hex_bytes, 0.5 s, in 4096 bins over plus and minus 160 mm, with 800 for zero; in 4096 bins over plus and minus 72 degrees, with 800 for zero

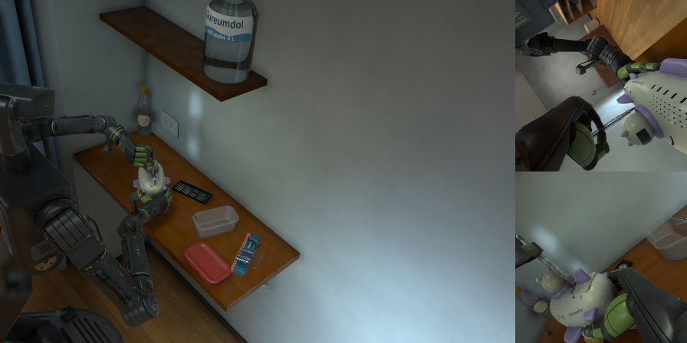R -221 1190 1301, -30 20 93, 95 1 31, 73, tips 15 3 125, 21 93 125, 3 90 125, -12 85 121, -28 104 102. L -213 1045 1308, 98 18 9, -7 -11 99, 0, tips 17 -37 106, 19 -54 107, 7 -46 62, -10 -43 55, -22 -42 50. Base. Camera 1271, 9 62 78, 99 -14 0

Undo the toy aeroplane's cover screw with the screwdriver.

80080080080080080064280080080080080080080080080080080080080080080080083482A6048437A6FEB82472273B83288A74B80080080080080080080880080C800800800
